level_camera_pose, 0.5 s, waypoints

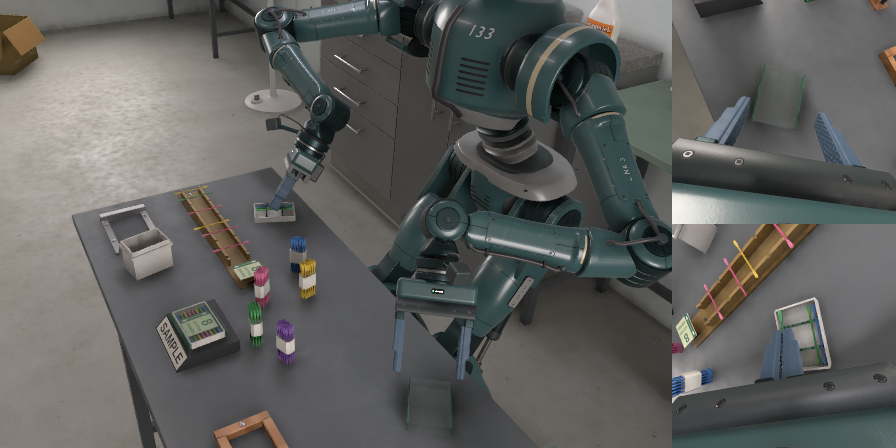R -102 699 1103, -50 80 -32, -12 31 94, 0. L 149 684 656, -10 77 -63, -99 -3 12, 78. Base. Camera 734, 1 56 83, 100 -3 0
R474675526450580468488531594000 L537671414490577437401497512078 B500500500

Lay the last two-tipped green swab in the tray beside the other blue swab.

R474677526450581467489531594000
